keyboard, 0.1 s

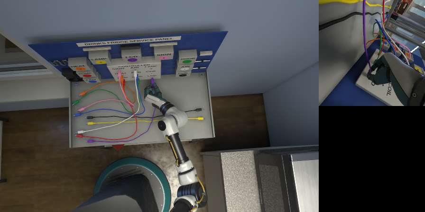R -33 1185 310, -4 31 95, -99 12 -8, 0, tips 15 37 125, 16 55 126, 6 44 70, -10 40 62, -22 40 56. Base. Camera 1270, 0 98 18, 100 0 0

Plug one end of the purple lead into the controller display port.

> d1 w1 B 1 0 0.0
